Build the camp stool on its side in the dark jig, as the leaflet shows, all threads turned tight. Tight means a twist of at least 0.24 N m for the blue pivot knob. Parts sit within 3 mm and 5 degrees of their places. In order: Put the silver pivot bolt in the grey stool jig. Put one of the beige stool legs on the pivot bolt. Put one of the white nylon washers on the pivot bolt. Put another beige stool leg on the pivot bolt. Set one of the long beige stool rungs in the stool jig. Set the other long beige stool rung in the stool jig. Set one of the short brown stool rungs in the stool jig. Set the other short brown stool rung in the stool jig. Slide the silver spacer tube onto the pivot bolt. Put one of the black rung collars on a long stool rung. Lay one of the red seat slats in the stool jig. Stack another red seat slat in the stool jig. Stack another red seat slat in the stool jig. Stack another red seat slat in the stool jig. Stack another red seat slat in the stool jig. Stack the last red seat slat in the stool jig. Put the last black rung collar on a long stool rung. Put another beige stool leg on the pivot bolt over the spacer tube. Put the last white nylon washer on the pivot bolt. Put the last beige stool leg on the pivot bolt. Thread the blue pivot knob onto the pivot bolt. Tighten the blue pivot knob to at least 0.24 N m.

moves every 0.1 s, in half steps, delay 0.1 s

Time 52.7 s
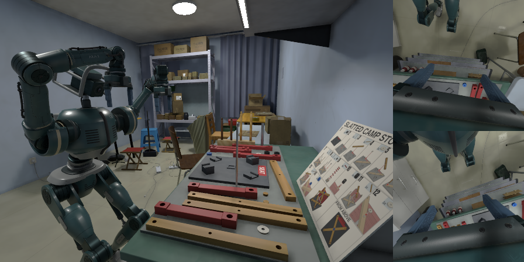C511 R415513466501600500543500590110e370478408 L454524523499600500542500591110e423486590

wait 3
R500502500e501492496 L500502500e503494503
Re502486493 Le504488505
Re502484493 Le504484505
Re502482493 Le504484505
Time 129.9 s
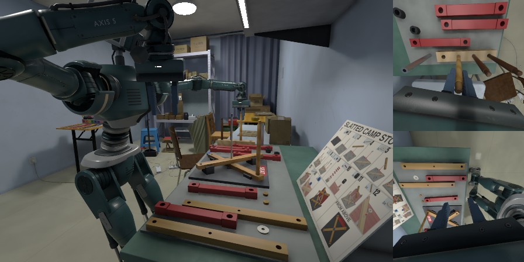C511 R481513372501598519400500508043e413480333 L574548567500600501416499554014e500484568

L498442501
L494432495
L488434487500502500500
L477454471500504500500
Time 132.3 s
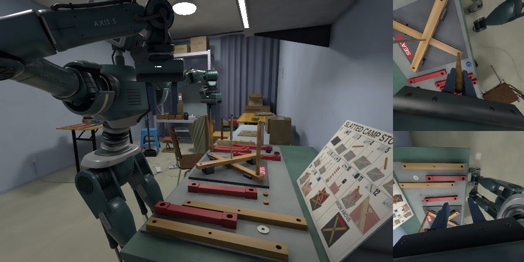C511 R481513372501598519400499508043e413480333 L519536498500600500433500574014e495473569

hold
hold
L500508500
L500518500
L500520500
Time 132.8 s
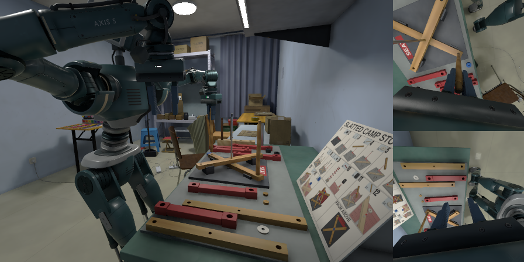C511 R481513372501598519400500508043e413480333 L519537498500600500433500574014e496473569

L502518499
L500518500
L500518500
L500518500
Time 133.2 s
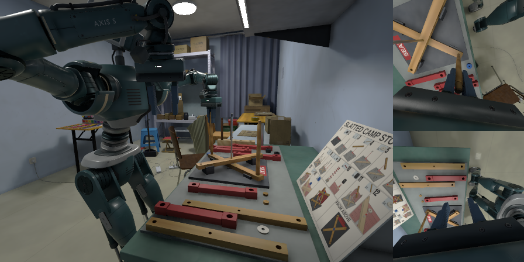C511 R481513372501598519400500508043e413480333 L519541498500600500433500574014e496475569

L500516500
hold
hold
hold
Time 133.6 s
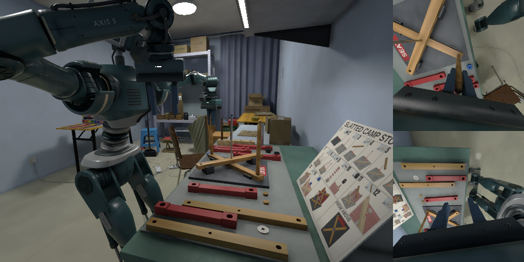C511 R481513372501598519400500508043e413480333 L519543498500600500433500574014e497476569

hold
hold
L500502500500500500518
hold
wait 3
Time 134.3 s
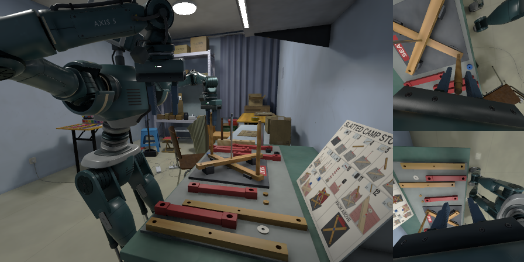C511 R481513372501598519400500508043e413480333 L519543498500600500433500574032e497476569

hold
hold
hold
hold
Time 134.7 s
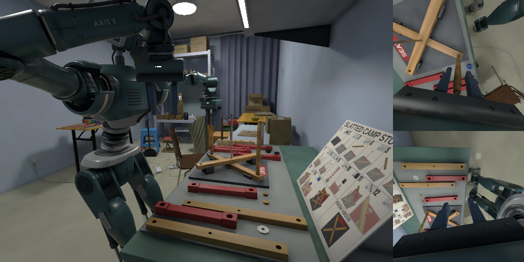C511 R481513372501598519400500508043e413480333 L519543498500600500433500574032e497476569

L506492505
L514486511
L530482523
L547484534
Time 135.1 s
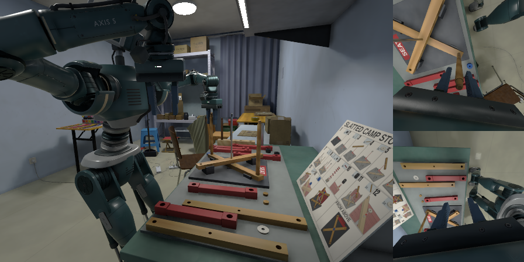C511 R481513372501598519400500508043e413480333 L521542499500600500433500574032e496476570

L568490549
L583498557e494506508
L589500564e499504502
L592500567e503502497
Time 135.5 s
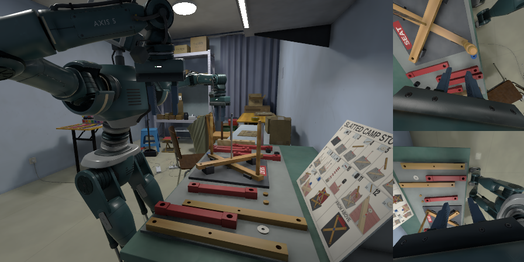C511 R481513372501598519400500508043e413480333 L534540509499600500433500574032e494477572

L588502572e505504496
L581502578e505506496
L560502593e493512510
L537502604e481514522
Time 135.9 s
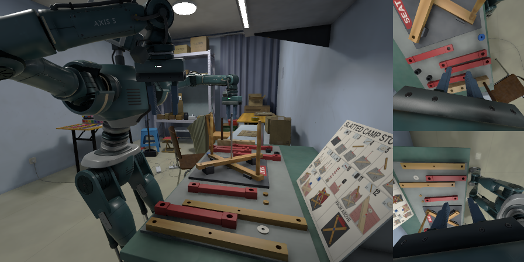C511 R481513372501598519400500508043e413480333 L553540524499600500433500574032e495478572

L520500611
L510502614
L508502612
L506502607
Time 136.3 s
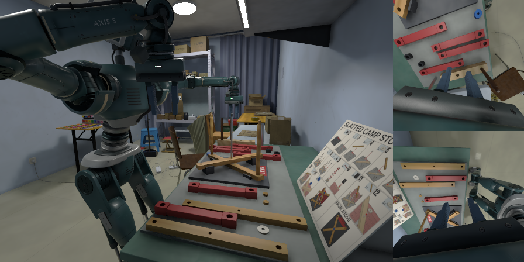C511 R481513372501598519400500508043e413480333 L558540547500600500433500574032e489482578

L504504593
L505506576
L504508551502502499500
L503506530
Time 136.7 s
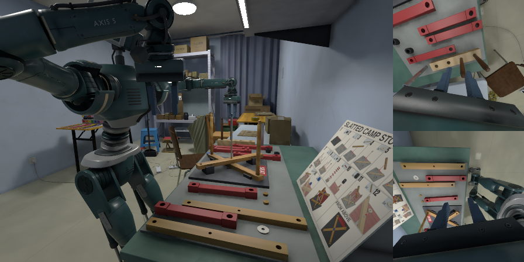C511 R481513372501598519400500508043e413480333 L559541567500600500433500574032e485485581

L500504513
hold
L500500500
hold
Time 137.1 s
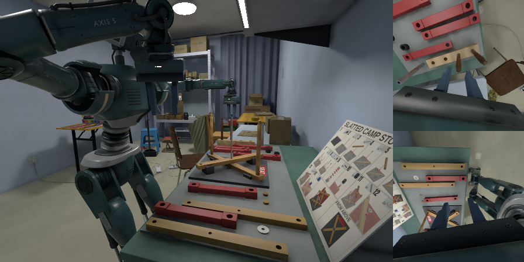C511 R481513372501598519400500508043e413480333 L559542571500600501434499575032e485486581

hold
L502506499
L500514500
L500526500
L500536500501498502500
L500548500
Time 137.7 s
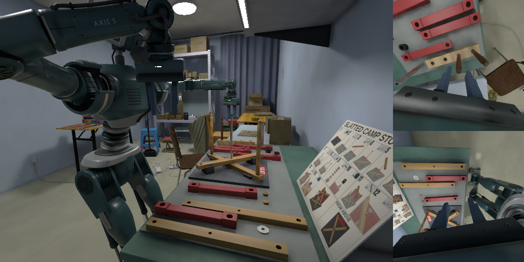C511 R481513372501598519400500508043e413480333 L559545571500600501434499575032e485486581

L500552500
L500546500
L500536500
L500526500
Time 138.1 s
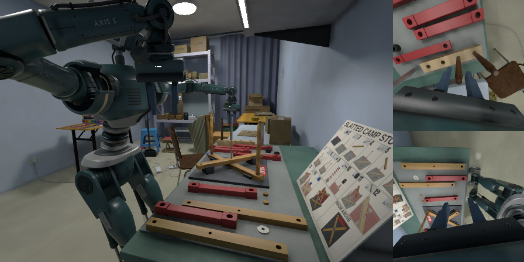C511 R481513372501598519400500508043e413480333 L559555572499600501433498574032e486488581

L500516500
hold
L500502500
L500500500499500498468
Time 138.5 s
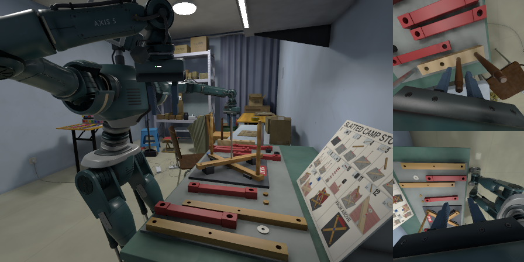C511 R481513372501598519400500508043e413480333 L559559572499600501433498574032e487489581

hold
hold
hold
hold
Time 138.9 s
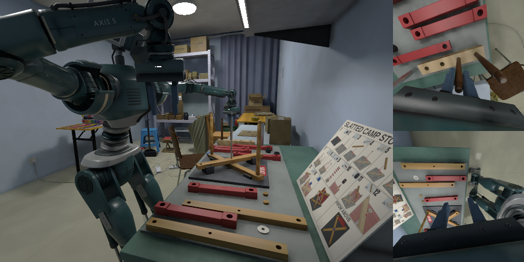C511 R481513372501598519400500508043e413480333 L559559572500600501433499574016e486489581

hold
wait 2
L502490499
L502478499
L502456499
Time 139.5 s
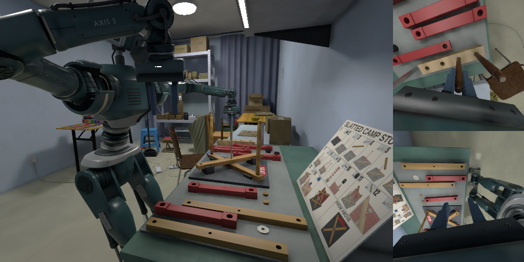C511 R481513372501598519400500508043e413480333 L559558572500600501433499574015e486489581

L501440498
L502430491500498500500
L503434480500496500500
L507454458500490500500
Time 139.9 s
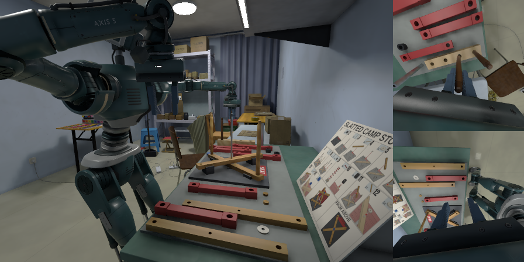C511 R481513372501598519400500508043e413480333 L560545570500600501432499573015e486487581

L512476434500484500500
L518492411500478500500
L521498394500474500500e543476460
L521500386500472500500
